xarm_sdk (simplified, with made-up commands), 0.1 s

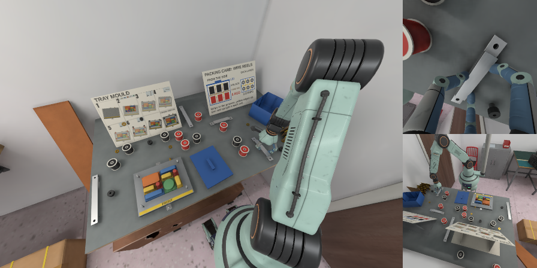R 279 -327 839, 0 0 -100, -2 -100 0, 53, tips 0 -10 147, 39 26 147, -39 26 147. Base. Head -25 52. Camera 41 178 1521, 56 -26 -79, -42 -91 0
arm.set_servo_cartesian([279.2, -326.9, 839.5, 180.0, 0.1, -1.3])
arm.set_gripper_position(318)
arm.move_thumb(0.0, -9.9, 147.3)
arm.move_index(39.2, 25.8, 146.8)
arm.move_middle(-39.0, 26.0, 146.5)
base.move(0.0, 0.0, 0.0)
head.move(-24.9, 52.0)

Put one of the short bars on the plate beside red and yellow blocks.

arm.set_servo_cartesian([279.2, -326.9, 845.5, 180.1, 0.4, -1.3])
arm.set_gripper_position(228)
arm.move_thumb(0.0, 14.1, 131.6)
arm.move_index(31.2, 6.2, 143.7)
arm.move_middle(-31.0, 6.4, 143.4)
base.move(0.0, 0.2, 0.0)
head.move(-25.0, 51.9)
